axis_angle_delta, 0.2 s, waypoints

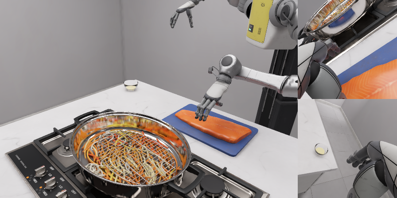R 499 -199 373, 0 0 -100, 100 0 0, 104, tips 9 -10 133, 25 112 135, 7 113 135, -11 113 131. L 453 398 80, 0 0 -100, -68 -73 -1, 104, tips 6 39 115, 25 -143 112, 7 -143 112, -11 -143 108. Camera 745 1274 578, -2 -90 -44, -100 2 1

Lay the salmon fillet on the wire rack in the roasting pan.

right position: 0.1 -0.3 -0.1; rotation: -0.79 -0.17 -0.59 0.1
left position: -0.4 -0.4 -1.0; rotation: 0.31 0.02 0.95 1.5; thumb: 0.0 0.0 0.0; middle: 0.0 0.0 0.0
